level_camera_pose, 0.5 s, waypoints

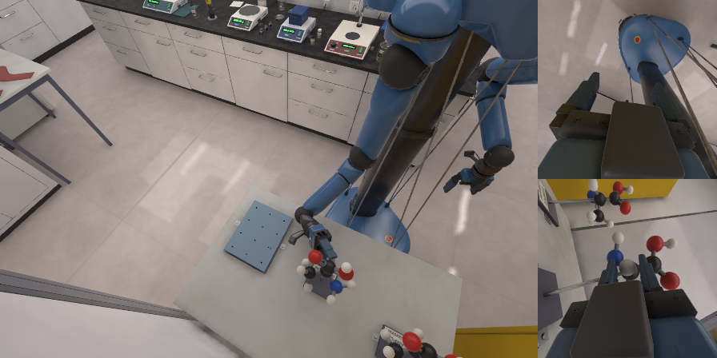R 153 847 209, 31 -35 -88, 0 -93 37, 39. L 737 939 510, 0 100 0, -99 0 12, 94. Base. Camera 1002, -5 84 53, 100 6 0
R538712302531465412500407537039 L684735377500600500401500512094 B500500500

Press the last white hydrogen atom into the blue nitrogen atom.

R534714312531469410502406534039 L684735378
